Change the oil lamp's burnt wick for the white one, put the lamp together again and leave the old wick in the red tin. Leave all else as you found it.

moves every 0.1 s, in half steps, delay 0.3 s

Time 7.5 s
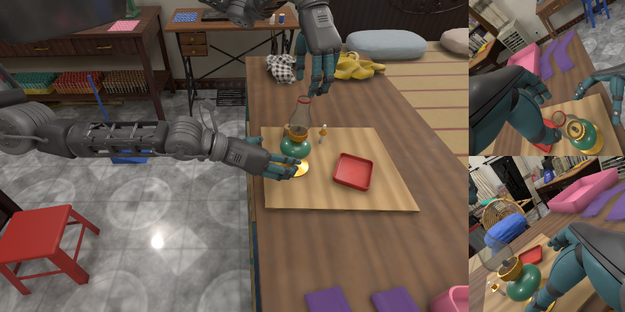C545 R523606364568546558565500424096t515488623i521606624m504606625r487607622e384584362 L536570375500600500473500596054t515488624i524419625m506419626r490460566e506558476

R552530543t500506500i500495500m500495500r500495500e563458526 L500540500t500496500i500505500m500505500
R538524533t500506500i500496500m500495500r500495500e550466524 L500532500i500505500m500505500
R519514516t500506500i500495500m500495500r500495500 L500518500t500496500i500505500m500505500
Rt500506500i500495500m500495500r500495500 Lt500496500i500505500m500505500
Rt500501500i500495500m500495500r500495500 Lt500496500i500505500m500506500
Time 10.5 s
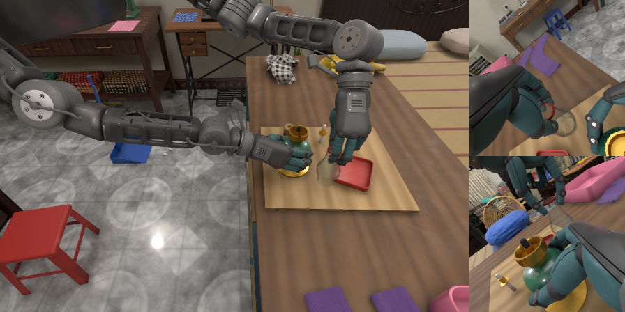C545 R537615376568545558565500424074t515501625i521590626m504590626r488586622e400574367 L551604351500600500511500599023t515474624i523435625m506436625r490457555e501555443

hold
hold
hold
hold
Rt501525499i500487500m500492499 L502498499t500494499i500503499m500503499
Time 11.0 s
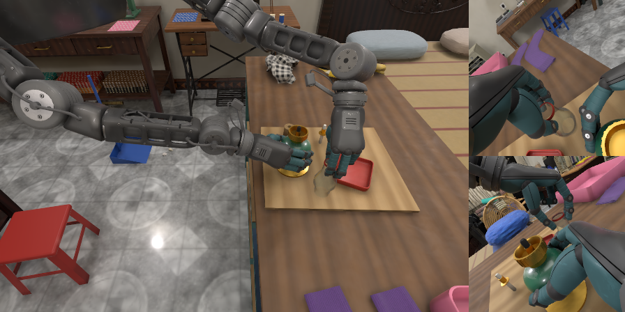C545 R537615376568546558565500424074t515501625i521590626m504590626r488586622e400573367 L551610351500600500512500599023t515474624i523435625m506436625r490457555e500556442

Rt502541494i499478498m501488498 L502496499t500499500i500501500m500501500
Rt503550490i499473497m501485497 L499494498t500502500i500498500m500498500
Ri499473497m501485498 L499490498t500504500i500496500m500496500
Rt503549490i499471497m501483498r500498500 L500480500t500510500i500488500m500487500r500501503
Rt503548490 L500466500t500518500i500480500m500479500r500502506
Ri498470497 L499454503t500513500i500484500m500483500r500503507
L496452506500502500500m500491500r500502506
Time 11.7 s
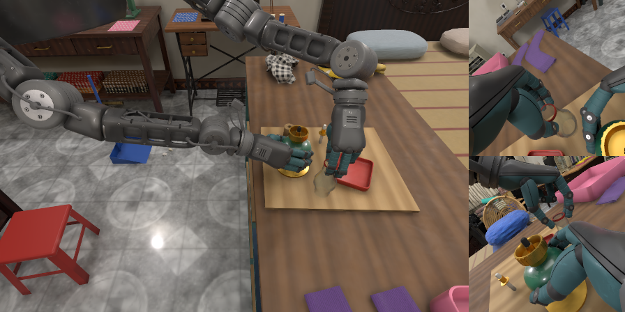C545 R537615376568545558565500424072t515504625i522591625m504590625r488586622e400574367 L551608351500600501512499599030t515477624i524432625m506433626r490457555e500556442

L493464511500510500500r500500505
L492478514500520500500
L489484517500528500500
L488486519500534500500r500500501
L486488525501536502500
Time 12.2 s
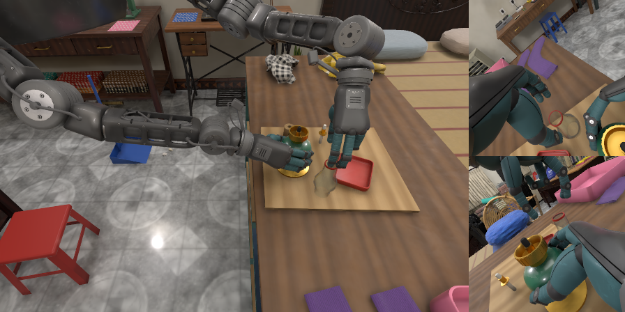C545 R537615376568545558565500424072t515504625i521590625m504590625r488584622e400573367 L550598353501600500519500598062t515492624i524415625m506414626r490460565e503554445

L486488525501536502500
L486488525500536500500
L484490525500536500500
L484494527501536502500
L484494525501536502500
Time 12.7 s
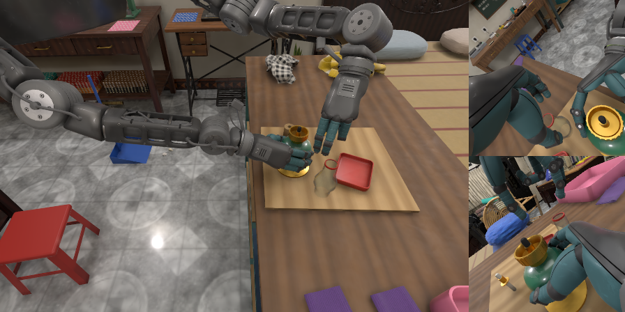C545 R537615376568545558565500424072t515504625i521590625m504590625r488584622e400573367 L546594359501600500550500587062t515492624i524415625m506414626r490460566e504552445

L484494525500538500500
L484494525502538499500e505486502
L484496527502536499500
L486498525501536502500
L485500523501536502500
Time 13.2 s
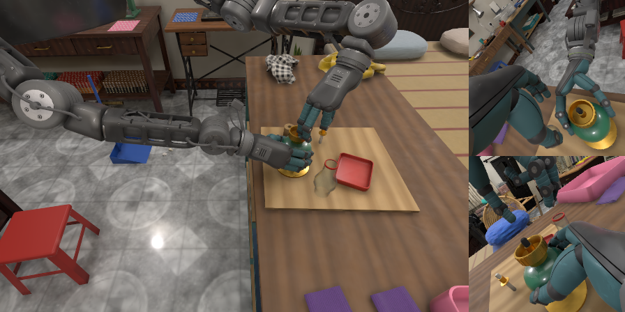C545 R537615376568545558565500424072t515504625i521590625m504590625r488584622e400574367 L542592366500600500576500565062t515492624i524415625m506414626r490460566e505549445

L488500519500536500500
L489502517500536500500
L489504517502536499500
L490504514502536499500
L493506511502536499500
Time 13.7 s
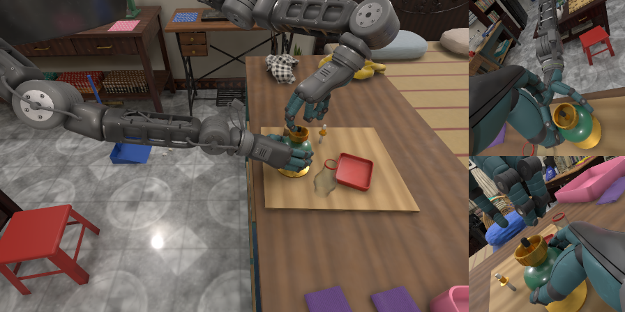C545 R537615376568545558565500424072t515504625i521590625m504590625r488584622e400574367 L538592372500600499593500536062t515492624i524415625m506414626r490460566e505547444

L496506506501528502500
L497506503501520502500
hold
hold
hold
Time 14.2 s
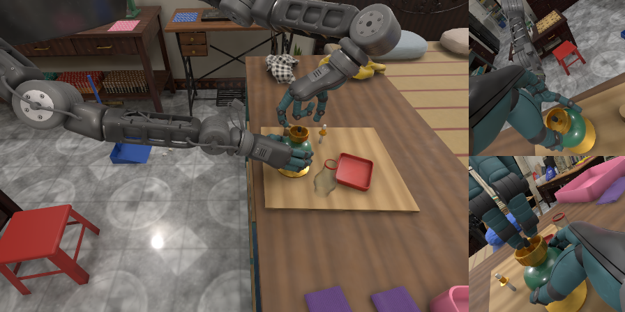C545 R537615376568545558565500424072t515504625i521591625m504590625r488584622e400574367 L536594375500600500600500508062t515492624i524415625m506414626r490460566e504544439

L501510497t500495500i500505500m500505500
L502520495
L502530495t500495500i500505500m500505499
L504534494t500496500i500505500m500506499
L503532497t500496500i500505500m500505500
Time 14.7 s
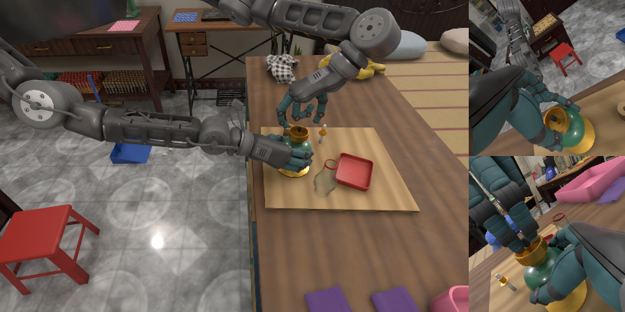C545 R537615376568545558565500424072t515504625i521590625m503590625r488584622e400574367 L536596375500600500600500507056t515489624i524418625m506418626r490460566e503544437

L501522497t500496500i500505500m500505500
L502512499t500496500i500505500m500501500
L502504499t500496500i499500500m500499500
Lt500496500i500499500m500499500
Lt500496500
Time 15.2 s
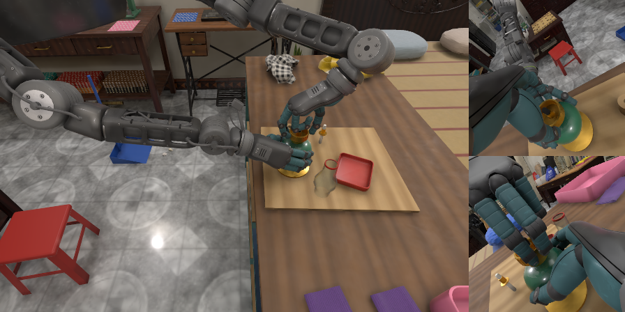C545 R537615376568545558565500424072t515504625i521591625m503590625r488584622e400574367 L537603374499600500600501507045t515483624i524424626m506423625r490460566e501543433

Lt500495499i500505499m500503499
L500500500499498498500t501481496i499513498m500511497r500500498
L500500500500496500500t503466488i498521495m500519494r500500497
L500500500500494500500t505457482i497525493m499522492
L499500498500486500500i497524494r500500497
L500502500500458500500t506457481i497525493m499523492r500500497
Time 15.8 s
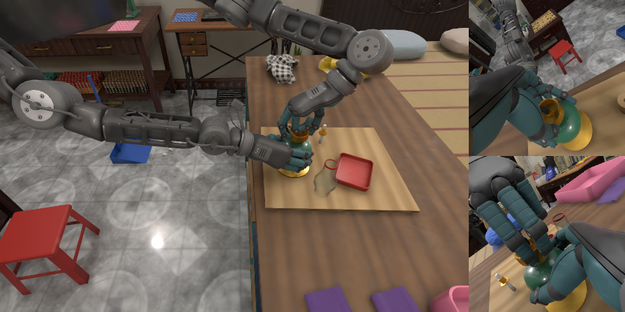C545 R537615376568545558565500424072t515504625i521591625m503590625r488584622e400574367 L537603374500600500600500508041t515480624i524424625m506424625r490460565e501544434

L499502498500426500500t505460484i497523494m500521493
L498502501498404501500t503467489i497520496m501517495r500500497e509574616
L498502501497394499500t503464487i497521495m501518495
Rt504547490i498469497 L497504499498388501500t504459483i497524494m500520493r500499497
L497504499498386501500t504457481i497525493m500522492
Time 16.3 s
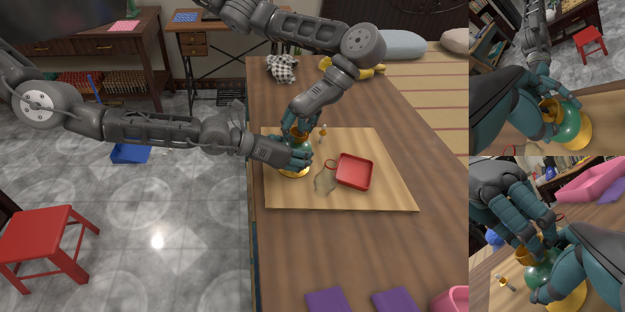C545 R537615376568545558565500424072t515504625i521591625m503590626r488584622e400573366 L537603374500600501584499554039t516479624i524425625m505425625r490460560e504556452

L497504497498388501500t504456481r500499498e472552579
L496504495497392499500r500499498e451566542
L499504496497392499500e444566516
L499504496500390500500
L499504496500390500500
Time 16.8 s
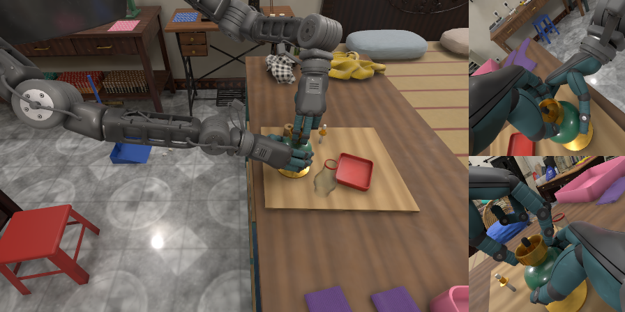C545 R537615376568545558565500424072t515504625i521591625m503591626r488584622e400573366 L537603374500600501498499600039t515479624i525426625m506425625r490458557e497572474

L500504496499388498500
L500504496499386498500
L500502496499386498500
Ri498467496m502481497 L501502497501386497500
L501502497501386497500
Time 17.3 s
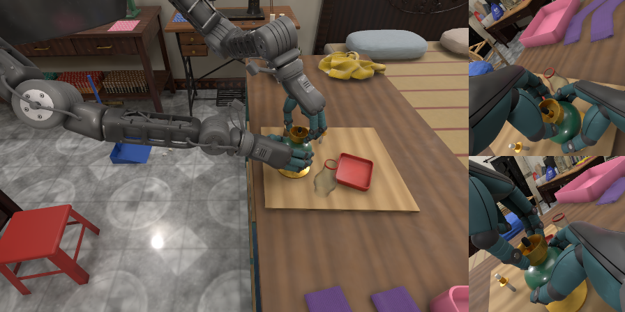C545 R537615376568545558565500424072t515505625i521592625m503591626r488584622e400573366 L536603374499600500414499550039t514479624i525426625m506425625r490458556e486582467

L501502497501388497500t508455481r500499500e479476399
L502500499501392497500
L504498499501400497500e458464388
L502496499500410500500e428462375
L499498498500420500500e430446381
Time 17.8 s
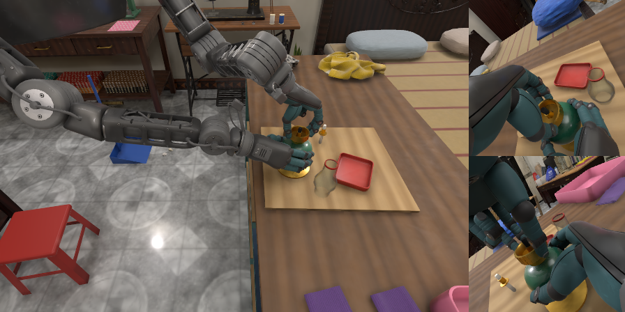C545 R537615376568545558565499424072t515505625i521592625m503591626r488584622e400573367 L537603374500600499412499452039t513479624i525426625m506425625r490457556e479579442

L497500497502444499500e457450418
L497500497504476499500
Lt509455480
L499500498502500499500
Lt508462486i496520495m499518495
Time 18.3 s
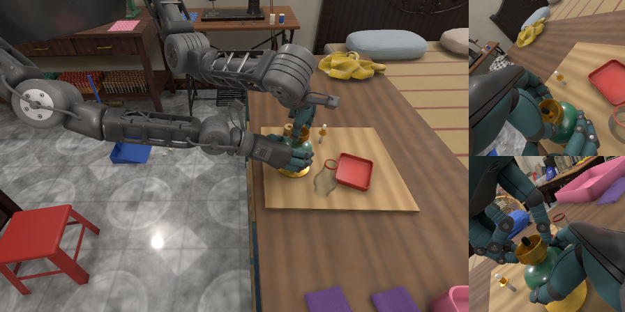C545 R537615376568545558565500424072t516505625i520591625m503591626r488584622e400573367 L537603374500600499454499411039t514479624i525426625m506425625r490457556e466570419

Lt506465488i497519495m500516495
Rt502537494i499474498m503486498 L499500498500504500500t502482496i498509498m500508498
Rt501530496i498478499m503488498 L499500498500512500500t499500500i501500500m501500500
Rt501525498i498481500m503490499 L502500499500540500500t499502500i501498500m501498500e509536541
Rt501522499i498483500m502491499 L502500499500578500500t499504500i501497500m501496500e528562588
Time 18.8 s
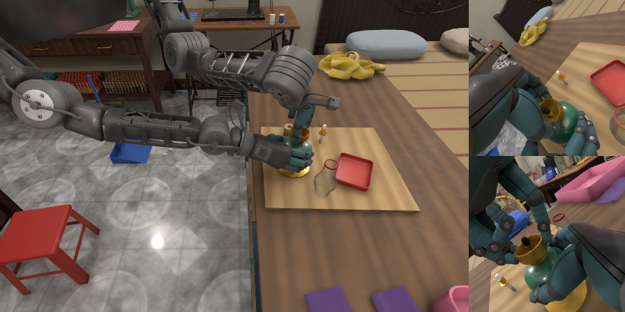C545 R537615376568545558565500424072t516505625i520592625m503591626r488584622e400573366 L537603374500600500453500411039t517479624i524425625m506425625r490457556e466570419

Rt501519499i498485500m502490499 L498504501502604499500t500509500i500493500m500493500r500501503e528568609
Rt501518499i498486500 L496506500503614501500i499497500m500494500r500501505
Rt501517500i498487500m502491499 L497504499503614501500t499505500m500499500r500501505e534542615
Rt501516500 L498502501500614500500t500499500m500503500r500501506e554522623
Rt501516500m501492499 L499502503501614502500t500497500m500503500r500501505
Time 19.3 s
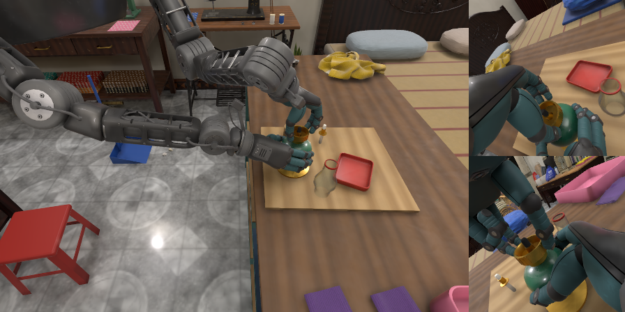C545 R537615376568546558565500424073t515503624i520591625m504591625r488584622e400573367 L537603374500600500412500453052t515487625i525419625m506419625r490457557e470580434

Rt502516500i499489500 L498502501501614502500r500501504
L497502499501614502500r500501502
Rt502515500 L501500502498614501500r500501501
L503498503498614501500
Rm501493500 L503498501499614503500
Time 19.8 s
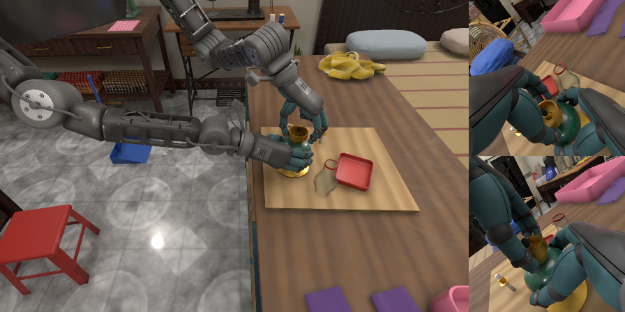C545 R537615376568546558565500424074t515502624i520590625m505590625r488584622e400573367 L536604374500600501421499561052t515487625i524420625m506420625r490459565e482585466

L503498501499614503500
Ri499490501 L504498500499614503500
L504498500498614501500
L502496499498614501500
L500498500500612500500
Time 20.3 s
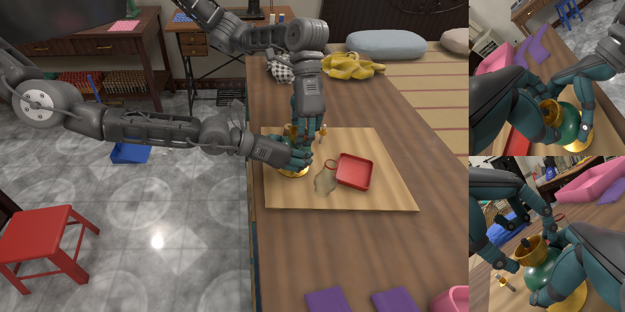C545 R537615376568545558565500424074t515502624i520590625m505590626r488584622e400573367 L536604374500600501514499599052t515487625i524420625m506420625r490460566e495574469

L502498499500612500500
L502498499500604500500
L502498499502588499500
L501500502502576499500
Rt503516501m500494500 L501498502502550499500
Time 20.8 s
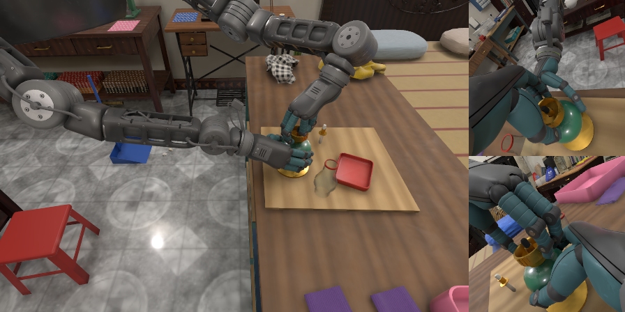C545 R537615376568545557565499424074t515501624i521590626m505590626r488584622e400574367 L537604374500600499592500539052t515487625i524420625m506420625r490460566e502555445

L501498502502520499500
hold
hold
L502500499500496500500t500497500i500504500m500503500
L500502500500488500500t500495500i500505500m500505500
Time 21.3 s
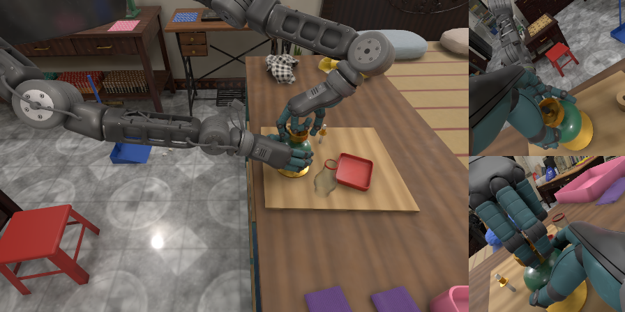C545 R537615376568545558565499424074t515501624i521590626m505590626r488584622e400573367 L537603374500600500600500503052t515487624i524420625m506420625r490460566e500543431

L500502500499460498500i500505500
L500504500499430498500t500496500i500499500m500499500
L501502504500410500500t500496500m500498500e510580607
L501500502498398501500t500501500i499501500m500501500
L499500503498390501500t500495499i499505499m500505499
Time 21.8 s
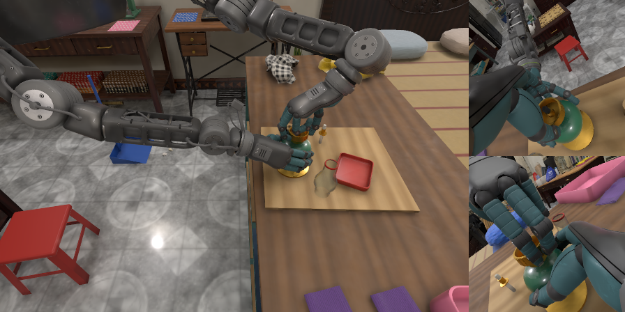C545 R537615376568545558565499424074t515502624i521590626m505590626r488584622e400573367 L537604374501600501595499530044t515483625i524423626m506423625r490460566e502552442

L499502503498386501500t501489498i499508499m500507499r500500497
L498502501496386501500t501484497i499509499m500508498
L498500501497390499500r500500497
L498500501497392499500t501484497i499508499m500508498r500500497e464544547
L497500499498392501500t502484497r500500497
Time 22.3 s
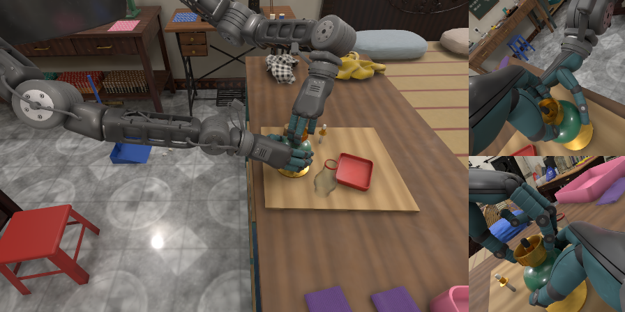C545 R537615376568545558565499424074t515502624i521590626m505590626r488584622e400573367 L537604374500600501536499593042t515481624i524424625m506424625r490460564e500568464

L497500499498392501500
L497500497500390500500r500500497
L497500497500388500500
L497500497499386498500
L497500497499386498500t503484497r500499498
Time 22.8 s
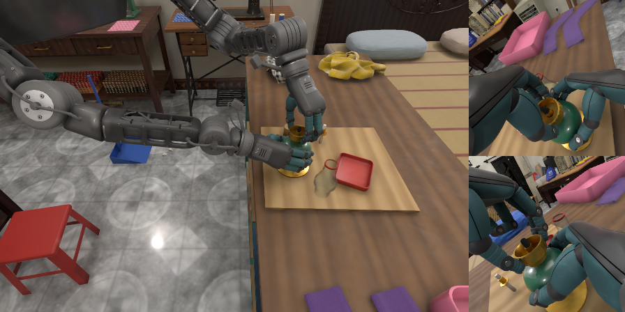C545 R537615376568545558565499424074t515502624i521590626m505590626r488584622e400574367 L536603375500600500433499574041t514481624i524424625m506425625r490460560e489581473

L499498496500386500500
L499498496500386500500
L498498494502386499500t504484497r500499499
L500496494502390499500e467458382
L502494495500402500500e443454374
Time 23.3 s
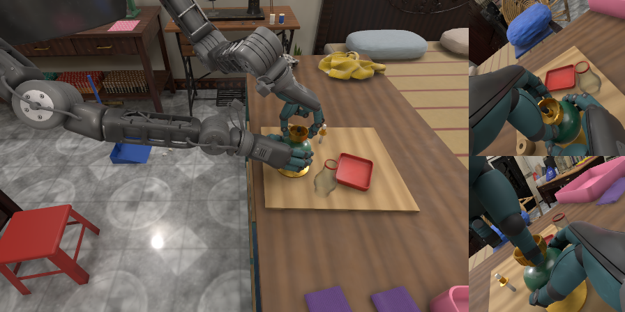C545 R537615376568545558565499424074t515502624i521590626m505590626r488584622e400574367 L536603375500600499401500489041t514481624i524424625m506425625r490459557e480584455

L500494496500412500500r499499499e431442372
L492498495503436501500e449442404
L492498495503470501500e481466454
L497498497e497488486
hold
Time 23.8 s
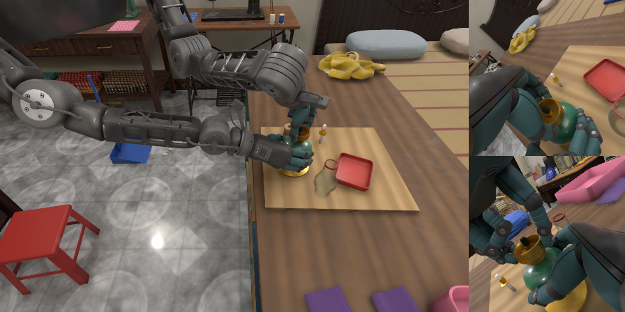C545 R537615376568545558565500424074t517502625i521591626m504591626r488584622e400573367 L536603374501600499451500413041t515481624i524424625m506425625r490457555e466571420

hold
L499496496500508500500t501492499i500504499m500504499
L499498498500522500500t500501500i500501500m500501500e503518518
L502498499500556500500t500502500i500498500m500498500e518546560
L501500502501590502500t499504500i500496500m500496500e532566597
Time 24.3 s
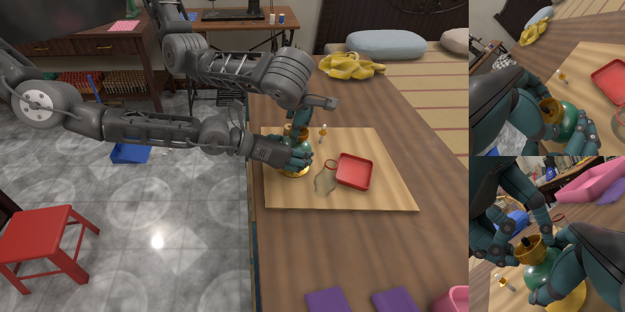C545 R537615376568545558565499424074t516502625i521591626m504591626r488584622e400573366 L536603374500600500453500412041t516480624i524424625m506425625r489457555e465571419

Rt500514500i500489500m500493499 L496504501503608501500t500503500
L496504501503612501500i500498500e521554608
L500502500500612500500t500502500r500500501e547532621
L503502503500612500500i500501500e555514620
L503502503501612502500m500501500r500501502
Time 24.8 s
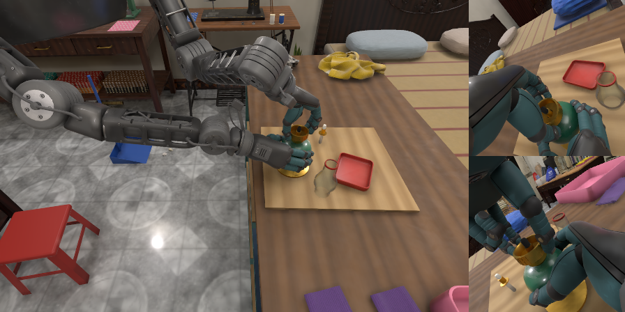C545 R537615376568546558565499424074t515502625i521590626m504590626r488584622e400574367 L536603374500600500408500462049t516484624i524420625m506420625r489457555e469582436

L503500501499612503500r500501505
L503500503499612503500t499501500r501501505
L506498504499612503500r501501505
L507498502499610503500r500501505
Rt503516500i499491500 L506498500499610503500r500501504
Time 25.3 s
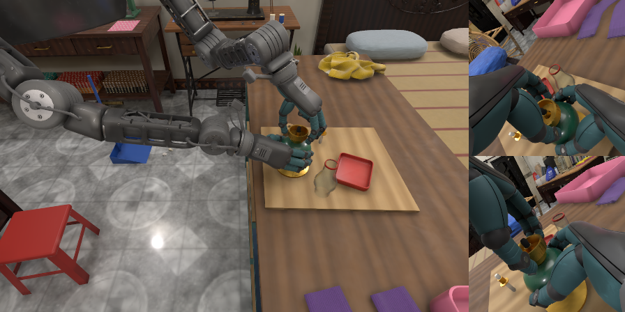C545 R537615376568545558565500424074t515501624i521590626m504590626r488584622e400573367 L535604374501600501428500569050t516486624i524420625m506421625r489458560e482585468

L506498500499612503500r500501503
L506496500499612503500
L506496500501612502500r500500501
L504496499500612500500
L502496499498612501500
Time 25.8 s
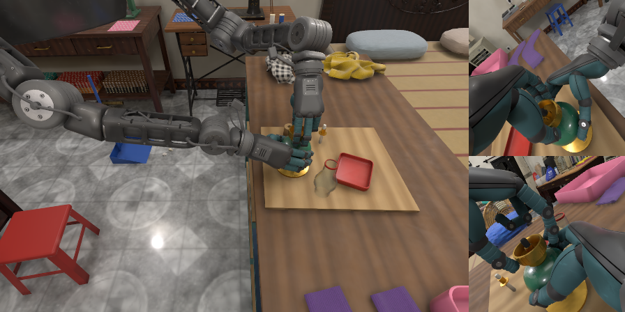C545 R537615376568545558565499424074t515502624i521590626m504590626r488584622e400574367 L536604374500600501523499597051t515486624i524420625m506421625r490460565e496573468

L503498501500610500500
L502498499502602499500
L502498499502594499500
L501496502500566500500
L501496502500530500500
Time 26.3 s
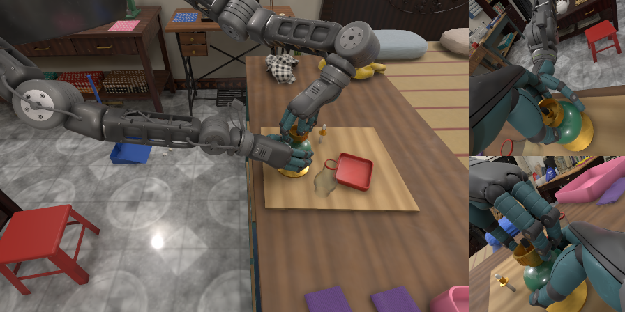C545 R537615376568545558565499424074t515501624i521590626m504590626r488584622e400574367 L536604374500600500595500532051t515486624i524420625m506421625r490460566e502553443

hold
L500502500
hold
hold
L500500500502496499500t500495500i500505500m500505500
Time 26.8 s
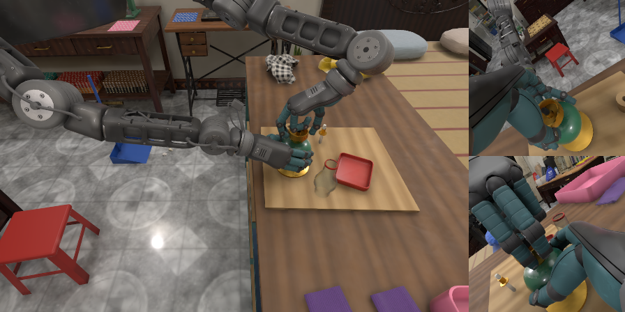C545 R537615376568546558565499424074t515502624i521590626m504590626r488584622e400574367 L536603374500600500600500502051t515486624i524420625m506421625r490460566e500544433

L500502500500486500500
L499502498500456500500t500495500i500505500m500505500
L500502500500424500500t500501500i500505500m501500500
L499502503500404500500t501496500i499502500m500502500e506584609
L498502501498394501500t502489498i499505499m500504498r500500497
L499500498498388501500t502483497i498507499m499508498
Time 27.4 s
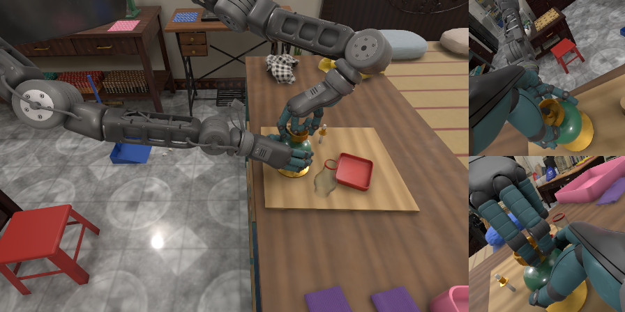C545 R537615376568546558565499424074t515502624i521590626m504590626r488584622e400573367 L536603374500600500599500517044t515483624i524424625m506424625r490460566e501549438

L499500498497386499500r500500497
L497500499497388499500t502483497i499508499m500508499r500500497
L497502497498392501500
L499502496498394501500r500500497
L499502496498392501500e460540513
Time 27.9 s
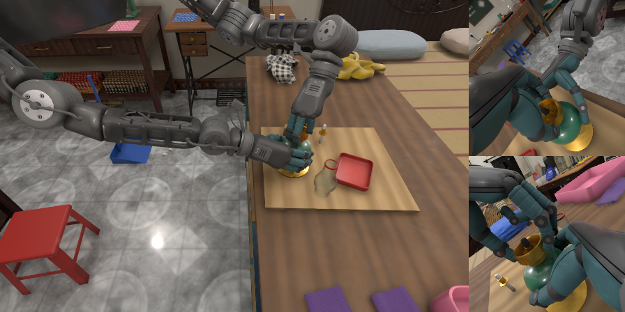C545 R537615376568546558565499424074t515502624i521590625m504590626r488584622e400573366 L536603374501600501532499595041t515482624i524425625m506426625r490460563e497572470

L497502497498390501500m500507498r500499497
L498502494500390500500
L498502494500388500500
L498500494500386500500r500499498
L499500496502386499500
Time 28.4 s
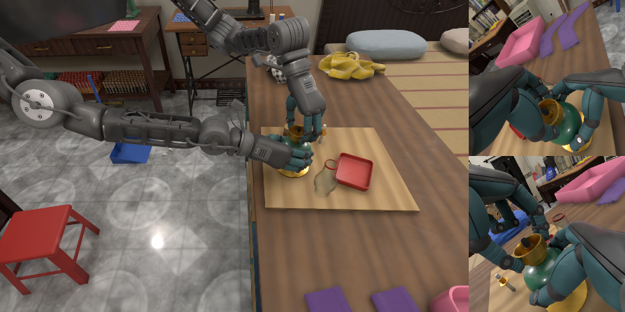C545 R537615376568545558565499424074t515502624i521590625m504590626r488584622e400573366 L536603374500600500437500578041t514482624i524426626m506426625r490459559e487582471

L500500496502386499500
L500498496502386499500r500499499
L499498496502386499500
L500496496500392500500e471456387
L500494496500402500500e446450377
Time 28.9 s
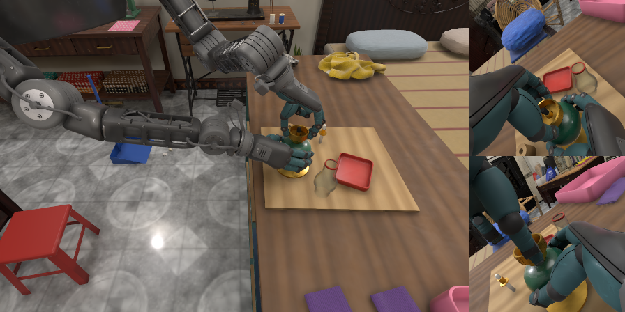C545 R537615376568545558565499424074t515502624i521591625m504591626r488584622e400573367 L536603374500600499400500496041t514482624i524426626m506426625r490458556e479584453

Rt502514500i499488500 L499496496500412500500e435438377
L492500495503442501500e458446415
Le484472463
L497498497t505484497
hold
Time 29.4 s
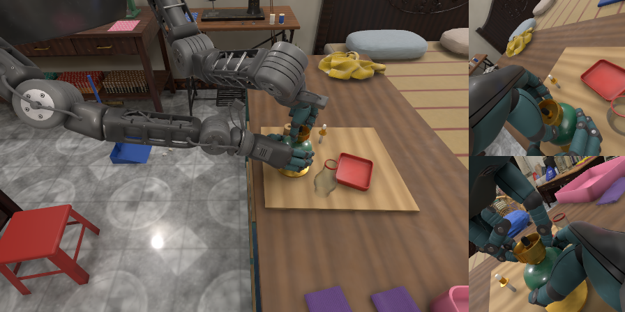C545 R537615376568545558565500424073t517503624i521591625m504591626r488584622e400573367 L537603374500600499450499413041t514482624i524426626m506425625r490457556e466570420

Lt504486498i499507499m500507498
L498498494501506502500t501494499i500503499m500503499
L499498496501516502500t499501500i500499500m500499500e503512514
L499498496501550502500t499503500i500497500m500497500e514542550
L499498496501586502500t499505500i500496500m500495500e530564591
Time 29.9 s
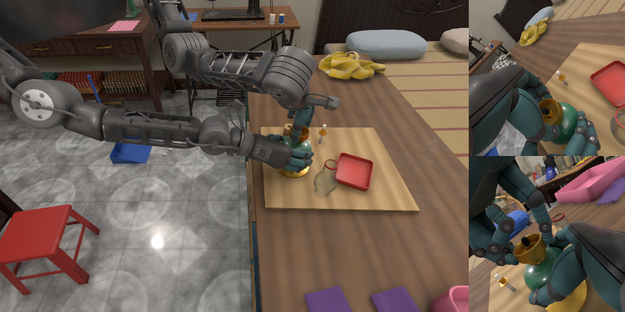C545 R537615376568545558565500424073t516503624i521591625m504591626r488584622e400573367 L537603374501600500454500411041t515481624i524425626m506425625r490457556e466570419

L495504498503606501500i500496500
L493504498503612501500i500497500m500498500r500501502e516556605
L495500498501614502500t501501500r500501505e542536619
L499500503501614502500t501500500r500501505e556516622
L501502504501614502500r500501505
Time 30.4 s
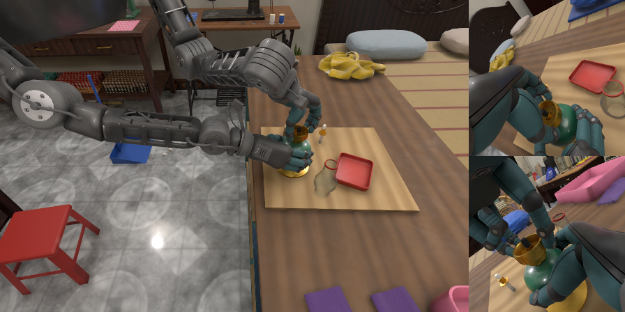C545 R537615376568546558565499424074t515502624i521590625m504590626r488584622e400574367 L537603374501600500410501457051t514486624i524421626m506420625r490457556e470584440

L499502498501614502500r500501505
L499500498501612502500m501500500r500501505
L503498501499612503500
L503498503499612503500
L505496502499612503500
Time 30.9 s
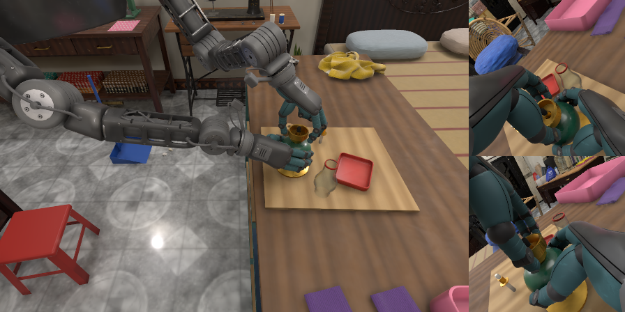C545 R537615376568545558565499424074t515502624i521590625m504590626r488584622e400573367 L536603374500600501413500548052t515487624i524420626m506420625r490459563e480586463

L504496500499614503500
L506496500499614503500
L504496499499612503500
L504496499501612502500
L502496499500612500500
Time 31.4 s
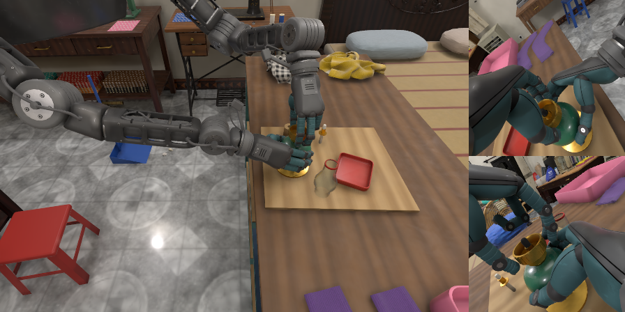C545 R537615376568545558565499424074t515502624i521590625m504590626r488584622e400573367 L536603374501600501498499600052t515487624i524420626m507420625r490459566e493576471

L502496499500612500500
L502496499500604500500
L502496499500592500500
L500498500502574499500
L501498502502540499500
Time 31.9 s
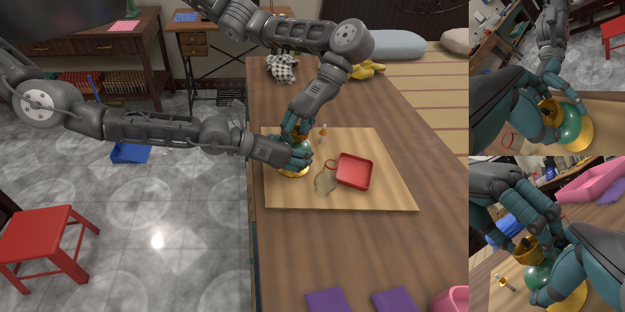C545 R537615376568545558565499424074t515502624i521590625m504590626r488584622e400573367 L536603374500600500590500544052t515487624i524420626m507420625r490459566e502554444

hold
hold
hold
hold
L500502500500496500500t500496500i500504500m500504500
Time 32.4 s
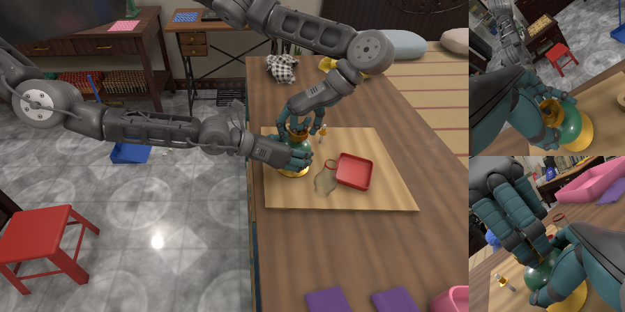C545 R537615376568545558565499424074t515502624i521590625m504590626r488584622e400573367 L536603374500600500600500502052t515487624i524420626m507420625r490459566e500544432

L499502498500486500500t500495500i500505500m500505500
L499502498500458500500i500505500m500505500
L500502500500428500500t500496500i500506500m500505500
L499502503500408500500t501501500i499501500m500505500e508582608
L498500501498396501500t501497500i499502500m500502500
